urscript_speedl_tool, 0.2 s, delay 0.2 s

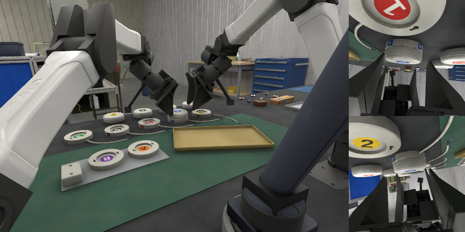R 62 179 683, -77 62 -13, 18 1 -98, 75. L -29 192 664, 68 70 21, -24 -6 97, 75. Camera 230, -1 31 95, 100 3 0

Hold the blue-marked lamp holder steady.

speedl(in_tool([0.008, 0.002, 0.053, -0.01, 0.00, 0.02]), a=5) # right
rq_move(0) # right
speedl(in_tool([0.019, -0.003, 0.037, 0.03, -0.04, -0.06]), a=5) # left
rq_move(0) # left
